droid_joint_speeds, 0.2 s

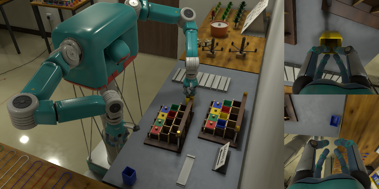R joints 33 86 -43 128 -98 83 -3, 324 -384 230, -1 -2 -100, -59 -81 2, 22, tips 0 -18 123, 18 0 123, 0 18 123, -18 0 123. L joints 66 47 -95 95 -106 60 -46, 421 225 69, -1 0 -100, -38 -92 0, 16, tips 0 15 123, 14 0 123, 0 -15 123, -15 0 123. Torso joints 530. Base. Camera 784 -948 1045, -39 67 -62, 88 47 -5

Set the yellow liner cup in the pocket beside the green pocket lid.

[0.00, 0.00, 0.00, 0.00, 0.00, 0.00, 0.00, 0.83, 0.000, 0.000, 0.000, 0.000, 0.000, 0.000, 0.000, 0.000, 0.000, 0.000, 0.000, 0.000, -0.01, -0.01, 0.00, -0.02, -0.01, -0.01, 0.00, 0.87, 0.000, 0.000, 0.000, 0.000, 0.000, 0.000, 0.000, 0.000, 0.000, 0.000, 0.000, 0.000, 0.000, 0.000, 0.000, 0.00]
